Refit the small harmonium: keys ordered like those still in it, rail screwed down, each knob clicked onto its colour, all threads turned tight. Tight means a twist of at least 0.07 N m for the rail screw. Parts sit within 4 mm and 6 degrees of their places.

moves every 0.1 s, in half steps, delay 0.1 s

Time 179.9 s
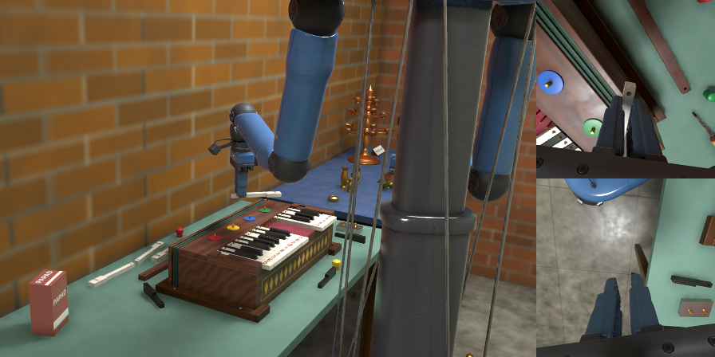C516 R602627652500600500402500521015e631589581 L486630665499600501474499597010e517587592

L546500467500536500500
L546500467500536500500
L545500465500534500500
L545500465499534499500
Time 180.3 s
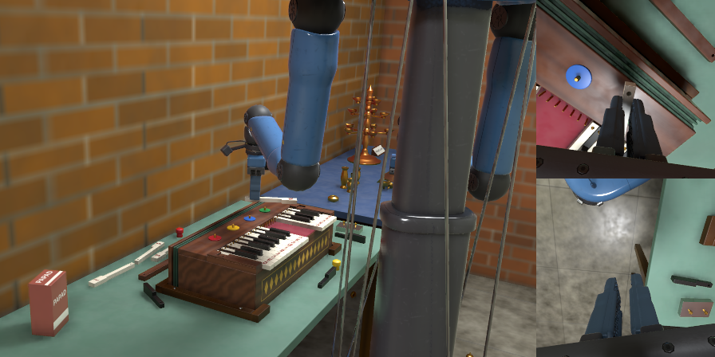C516 R602627652500600500402500521015e631589581 L497630657499600500502500600010e522589583

L548500465499536499500
L546500467500536500500
L545500468500534500500
L543502470500532500500
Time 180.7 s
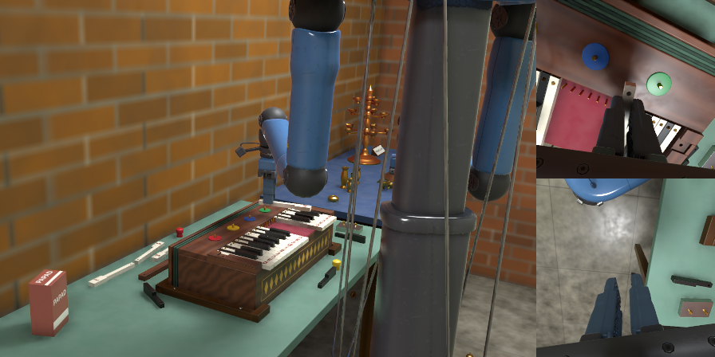C516 R602627652500600500402500521015e631589581 L507630650499600500529500596010e525589573

L534508474500526500500
L522512483500518497500
L511512491
R500500500 L504514499500502500500
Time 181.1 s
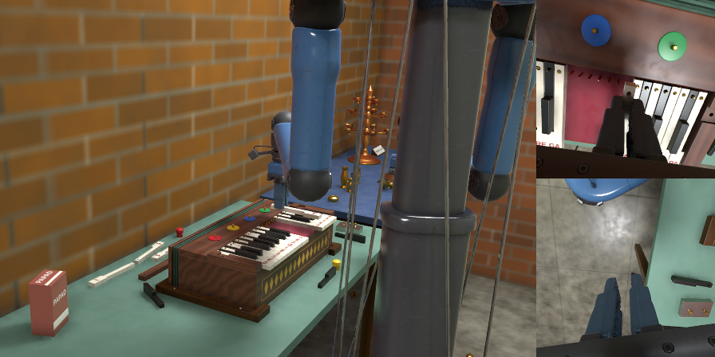C516 R602627652500600500402499521015e631589581 L515632644499600501548500588010e526589566

hold
L500502500
hold
hold
L500504500
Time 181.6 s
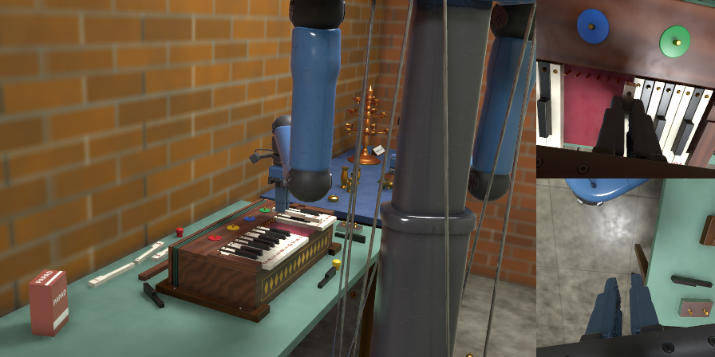C516 R602627652500600500402500521015e631589581 L515634644499600501548500587010e526589565

L500512500
L500518500499500499500
L500518500
L500516500
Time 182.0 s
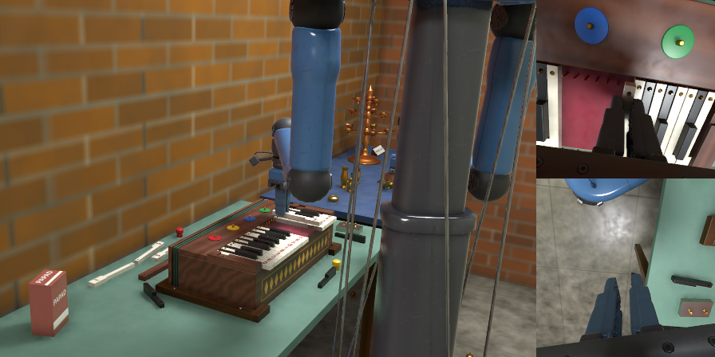C516 R602627652500600500402500521015e631589581 L515636644500600500548500587010e526589565

L500514500501500501500
L500510500503498503500
L501506499503498506500
L501504499503498506500
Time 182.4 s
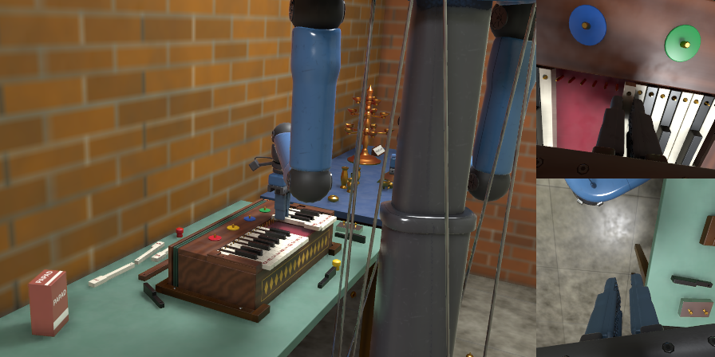C516 R602627652500600500402500521015e631589581 L515639644499600501548500588010e526589565

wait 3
L500500500500500500510
L500500500500500500504
hold
hold
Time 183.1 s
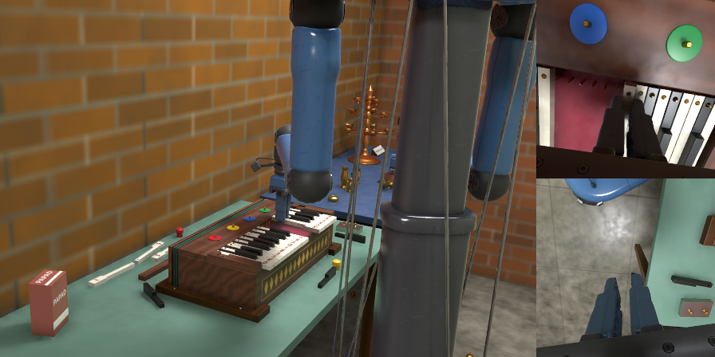C516 R602627652500600500402500521015e631589581 L515640644496600502547500588010e526589563

hold
hold
hold
hold
R516500504 L500486500
